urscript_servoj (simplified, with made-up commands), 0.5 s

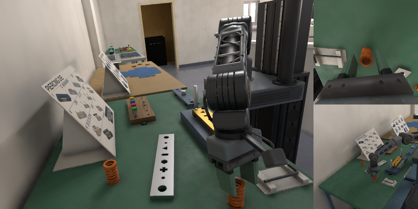R joints -57 73 38 8 63 129, 395 569 64, -4 17 -98, 96 26 0, 49. Torso joints 569. Base. Camera 592 870 371, -14 -93 -34, -98 19 -11
servoj([-1.0020, 1.2664, 0.6626, 0.1424, 1.0949, 2.2490])
rq_move(123)
set_torso([0.569])
set_base([0.000, 0.000, 0.0000])

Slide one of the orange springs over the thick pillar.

servoj([-1.0017, 1.2649, 0.6689, 0.1426, 1.0898, 2.2479])
rq_move(227)
set_base([0.000, 0.000, 0.0004])
